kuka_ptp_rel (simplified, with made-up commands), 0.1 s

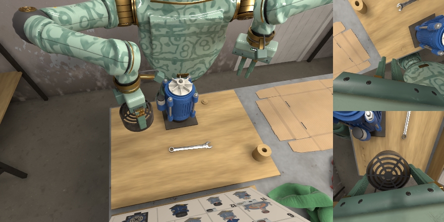R joints 118 46 -101 111 -111 106 -81, 460 -196 1021, 0 1 -100, 93 38 1, 105. L joints 137 47 -108 131 -94 98 -164, 356 175 1063, 0 0 -100, -53 -85 0, 16. Torso joints 286. Base. Camera 800 -112 1483, -59 2 -81, 7 100 -2

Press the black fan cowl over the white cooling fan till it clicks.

R: PTP_REL {A1 1.42, A2 -2.05, A3 1.87, A4 0.99, A5 1.50, A6 1.62, A7 2.56}
R: GRIP(90.0)
